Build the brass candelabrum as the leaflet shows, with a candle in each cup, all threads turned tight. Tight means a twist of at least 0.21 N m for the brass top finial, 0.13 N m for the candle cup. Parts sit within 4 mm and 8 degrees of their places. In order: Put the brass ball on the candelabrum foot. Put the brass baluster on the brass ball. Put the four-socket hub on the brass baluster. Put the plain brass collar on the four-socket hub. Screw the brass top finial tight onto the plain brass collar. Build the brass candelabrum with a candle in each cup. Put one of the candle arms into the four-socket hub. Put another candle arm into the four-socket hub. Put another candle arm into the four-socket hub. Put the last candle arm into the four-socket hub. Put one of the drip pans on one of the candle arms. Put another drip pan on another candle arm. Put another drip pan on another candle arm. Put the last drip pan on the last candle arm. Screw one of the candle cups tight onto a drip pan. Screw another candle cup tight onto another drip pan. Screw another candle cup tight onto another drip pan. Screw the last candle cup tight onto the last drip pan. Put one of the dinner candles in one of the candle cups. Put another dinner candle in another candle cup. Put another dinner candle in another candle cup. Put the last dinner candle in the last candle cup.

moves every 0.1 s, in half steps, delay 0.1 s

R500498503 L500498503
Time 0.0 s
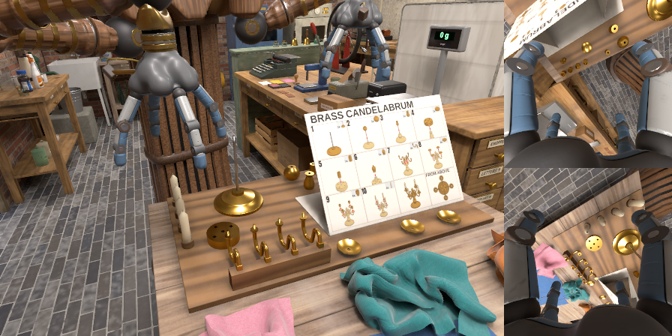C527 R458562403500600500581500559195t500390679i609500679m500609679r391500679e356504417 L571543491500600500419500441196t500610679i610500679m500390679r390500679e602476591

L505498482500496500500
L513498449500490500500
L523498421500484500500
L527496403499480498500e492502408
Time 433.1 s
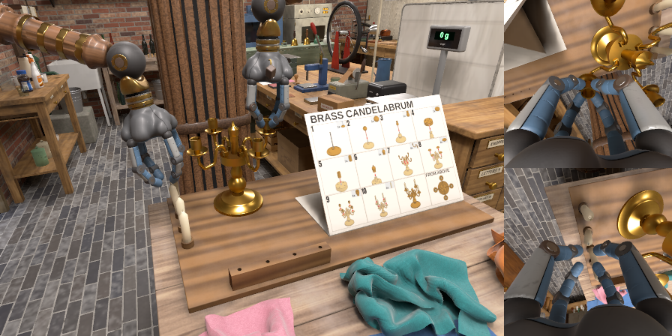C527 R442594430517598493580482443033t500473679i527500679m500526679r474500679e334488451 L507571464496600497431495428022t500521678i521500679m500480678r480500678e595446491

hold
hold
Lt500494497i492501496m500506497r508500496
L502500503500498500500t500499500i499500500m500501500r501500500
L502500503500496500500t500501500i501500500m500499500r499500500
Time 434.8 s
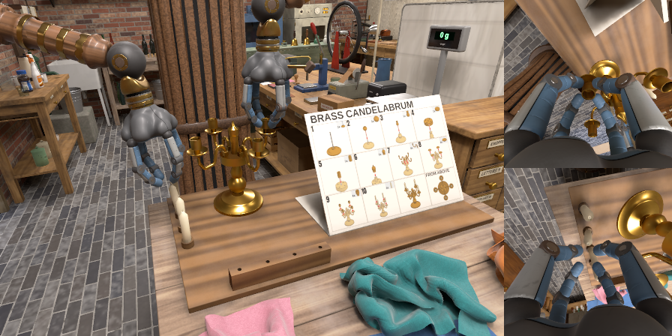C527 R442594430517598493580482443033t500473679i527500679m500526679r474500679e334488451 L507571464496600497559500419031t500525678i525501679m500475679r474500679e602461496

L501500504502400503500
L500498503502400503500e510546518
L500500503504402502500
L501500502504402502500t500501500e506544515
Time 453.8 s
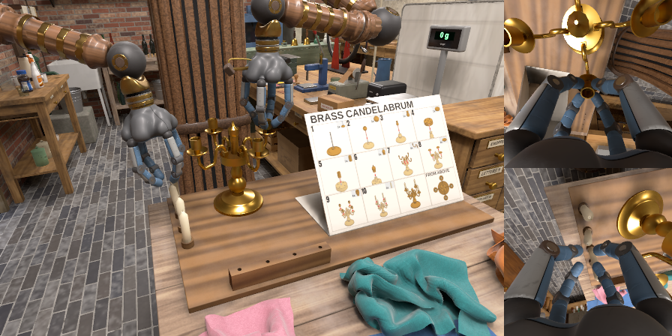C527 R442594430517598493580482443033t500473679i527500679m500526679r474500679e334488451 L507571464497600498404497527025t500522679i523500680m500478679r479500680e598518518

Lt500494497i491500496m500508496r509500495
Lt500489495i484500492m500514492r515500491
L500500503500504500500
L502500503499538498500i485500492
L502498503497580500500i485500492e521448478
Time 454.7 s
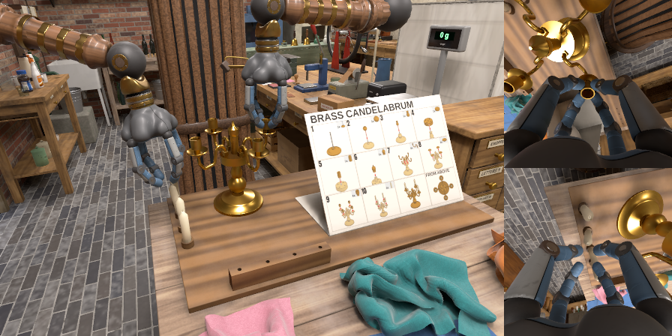C527 R442594430517598493580482443033t500473679i527500679m500526679r474500679e334488451 L507571464497600497444500583022t500521678i522500679m500480679r481500679e602506513

L502498503497598500500
L501498502496600498500m501518490r519500489e508442477
L502498503496600498500
L502498503498598497500
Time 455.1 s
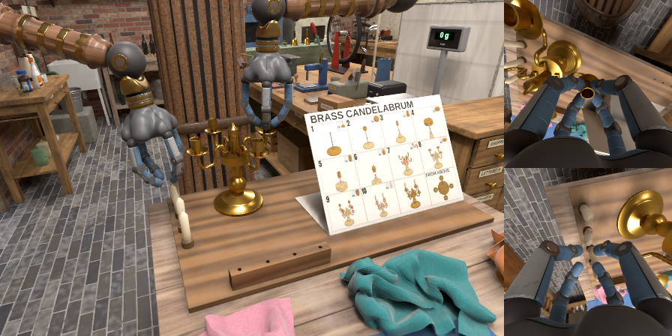C527 R442594430517598493580482443033t500473679i527500679m500526679r474500679e334488451 L507572464496600497517503598021t500520678i521500679m500480678r481500678e605493508

L502498503498598497500e498448477
L501496502496598498500
L502498503496598498500e498446480
L502498503496600498500
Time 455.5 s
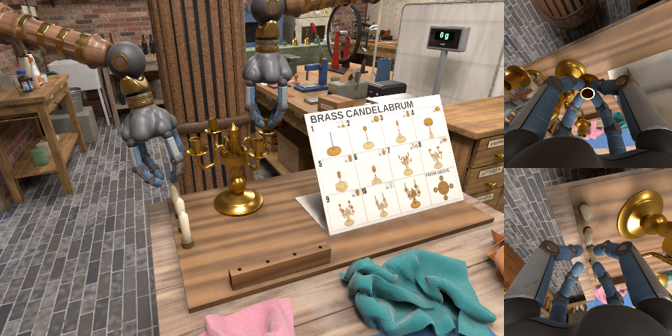C527 R442594430517598493580482443033t500473679i527500679m500526679r474500679e334488451 L507572464496600497580504560021t500520678i522500679m500480678r481500678e605482503

L502498503496600498500
L501496504498598497500e491452480
L503498505498598497500i481503489r519499489
L502498503496598498500e491452484
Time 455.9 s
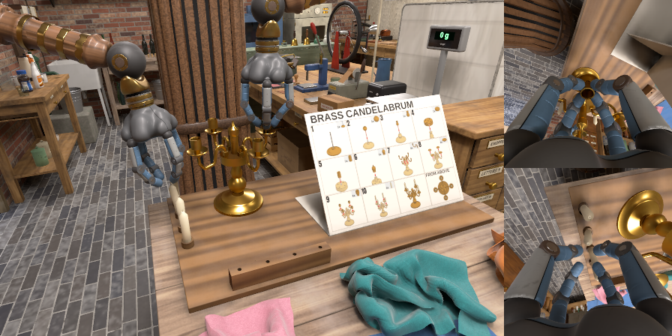C527 R442594430517598493580482443033t500473679i527500679m500526679r474500679e334488451 L507572464496600497599503488021t500520678i521499678m500480678r481501679e603471499

L503496505496600498500
L503498505496600498500
L503498505496598498500i482504490m504518490r520498489
L502498506496598498500e484458484
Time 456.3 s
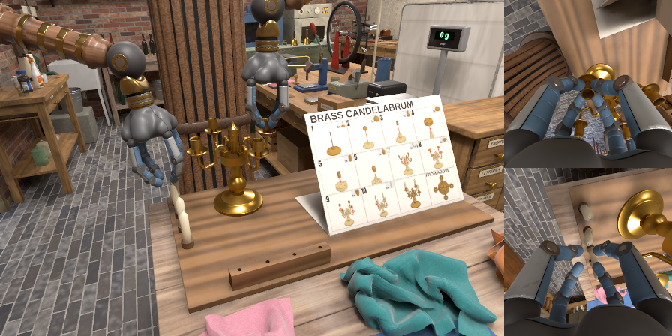C527 R442594430517598493580482443033t500473679i527500679m500526679r474500679e334488451 L507572464496600497564500423021t500520678i521499678m498480678r480502679e601461496

L502498506498590497500i483505491m506517490r520495489
L502498506499554498500
L502500506500520500500i484507492m509517491r521492489
Li484509492
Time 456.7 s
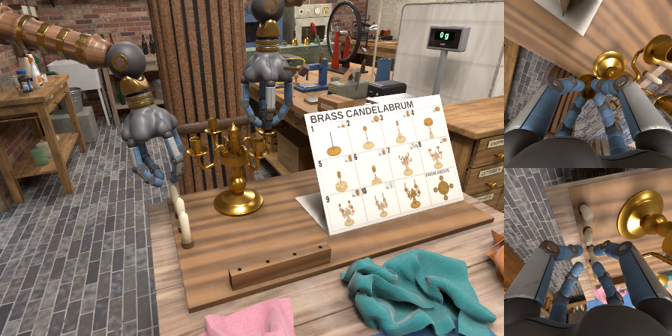C527 R442594430517598493580482443033t500473679i527500679m500526679r474500679e334488451 L507571463496600497510498401021t500521678i520497678m496481678r480504679e599454493

hold
Li484510491m511517491r521490488
L502500506
hold
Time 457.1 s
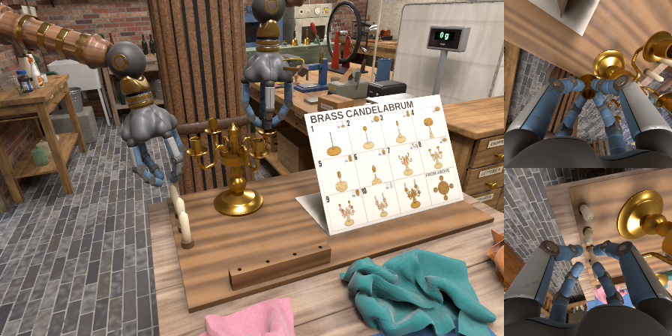C527 R442594430517598493580482443033t500473679i527500679m500526679r474500679e334488451 L507571464496600497508498400021t500521678i520497678m496481678r480504679e599454493

Lt499491496i489505494m507512494r515495492
L502500506500500500500t500497499i497502498m502503498r505498498
Lt500501500i501500500m500499500r499500500
L502500506500498500500t500501500i501500500m500499500
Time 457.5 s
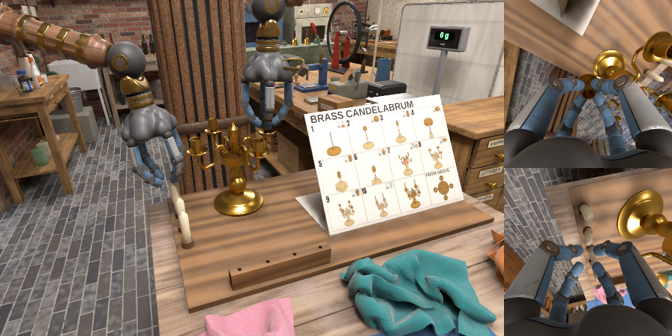C527 R442594430517598493580482443033t500473679i527500679m500526679r474500679e334488451 L507571464496600497509498400023t500522679i520497678m496480678r479504680e599454493

L501500504502492499500t500502500i502500500m500498500r498499500
L500500503502484499500t500502499i502500499m501498499r498499499
L501498502500476500500t500503499i503500499m501497499r497499499
L502498503501476502500t500501500i502500500
